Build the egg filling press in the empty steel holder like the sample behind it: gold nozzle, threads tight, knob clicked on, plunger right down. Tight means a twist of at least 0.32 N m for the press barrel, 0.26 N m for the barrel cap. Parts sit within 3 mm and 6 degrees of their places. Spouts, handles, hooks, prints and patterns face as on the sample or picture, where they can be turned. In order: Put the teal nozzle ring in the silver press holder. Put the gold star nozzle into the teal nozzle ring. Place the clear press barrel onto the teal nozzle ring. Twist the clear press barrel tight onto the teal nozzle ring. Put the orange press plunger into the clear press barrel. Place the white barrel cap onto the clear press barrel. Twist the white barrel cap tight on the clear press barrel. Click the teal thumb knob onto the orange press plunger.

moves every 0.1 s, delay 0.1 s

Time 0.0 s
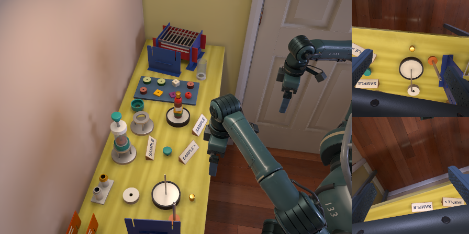C549 R593707450500600501470501405110e664672464 L531709388500600500470500405110e566672325

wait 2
R497500502500502502500
R493500505501505504500
R488500509502509506500
R483499512502512509500
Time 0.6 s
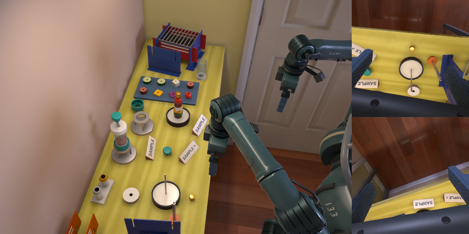C549 R590707452495600502463500407110e665672464 L531709388500600500470500405110e566672325

R479498516502515513500
R475496521503518516500
R472494525503520518500e503503503
R469490529502522520500e502504503
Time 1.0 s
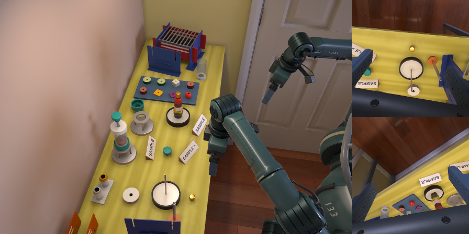C549 R580706461475596510441493419110e666673465 L531709388500600500470500405110e566671325

R467486533502524523500e503504502
R466481537501525527500e505503502
R467476540500524530500e506503502
R469470542499523532500e506504502
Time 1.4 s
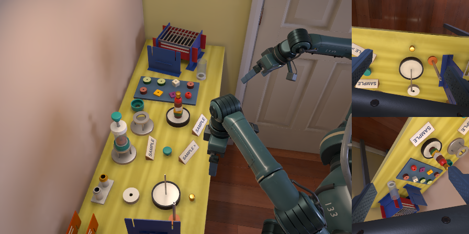C549 R567700474450583523425471441110e667674465 L531709388500600500470500405110e566672325

R472465542498521534500
R475460542497519536500
R479455540496515537500
R483452535496511538500
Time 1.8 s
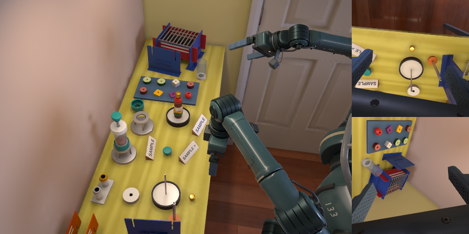C549 R555684492424552539435432465110e669676466 L531709388500600500470500405110e566672325

R488451530495507538500
R493452522494501536500e507505503
R498454515494495534500e507505502
R501460507494491531500e507505502
